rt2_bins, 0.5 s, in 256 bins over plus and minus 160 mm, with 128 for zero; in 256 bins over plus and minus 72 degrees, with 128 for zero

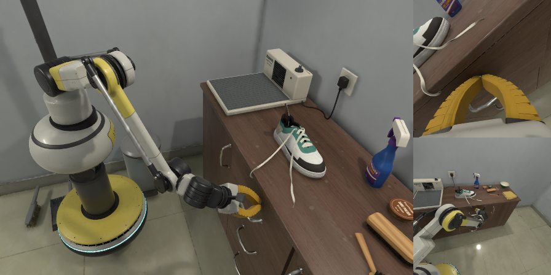R 614 -542 150, 82 1 -57, -28 -87 -41, 0. Camera 268 -1033 936, 23 73 -65, 95 -30 1

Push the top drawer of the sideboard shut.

0 136 128 129 128 128 128 255
